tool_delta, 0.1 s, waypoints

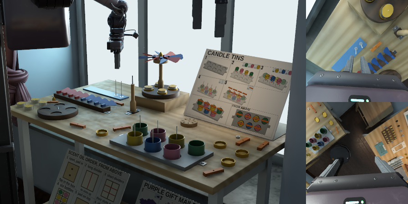R 126 170 1077, 0 100 0, 32 0 -95, 110. L -166 510 2119, 0 100 0, -6 0 -100, 20. Base. Camera 665, 0 31 95, 100 0 0

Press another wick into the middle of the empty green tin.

R500500500 L493497512500501501500 B500501500
